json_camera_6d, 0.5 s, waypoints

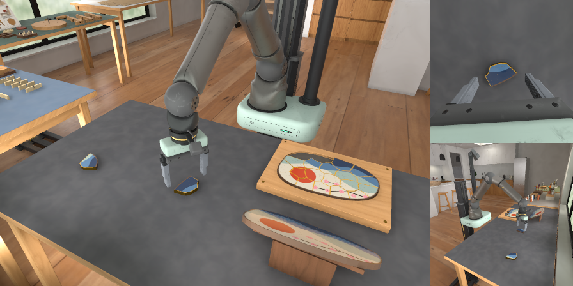R -77 87 786, -1 83 56, -88 26 -41, 94. Base. Camera 1339, 1 -83 -56
{"arm": {"position": [-0.077, 0.087, 0.786], "rotation": [0.481, 0.492, -0.726, -0.877, 0.259, -0.405], "gripper": 0.094}, "base": [0.000, 0.000, 0.000]}

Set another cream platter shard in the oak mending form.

{"arm": {"position": [-0.078, 0.109, 0.803], "rotation": [0.480, 0.492, -0.726, -0.877, 0.259, -0.405], "gripper": 0.091}, "base": [0.000, 0.000, 0.000]}
